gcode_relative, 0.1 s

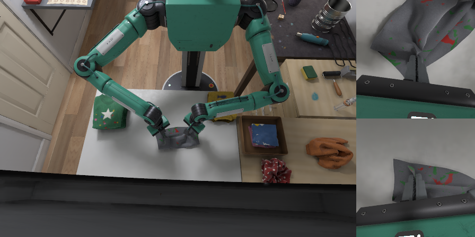R 580 -191 22, 12 14 -98, -61 79 4, 3. L 562 -32 22, 12 -16 -98, -71 -71 2, 2. Base. Camera 865 -86 970, -37 -2 -93, -2 100 -1

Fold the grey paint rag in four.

T1 G91 G1 X0.0 Y0.0 Z0.0 A0.0 B0.0 C0.0 S0.0
T2 G91 G1 X0.2 Y0.3 Z-0.2 A0.0 B0.0 C0.0 S0.9
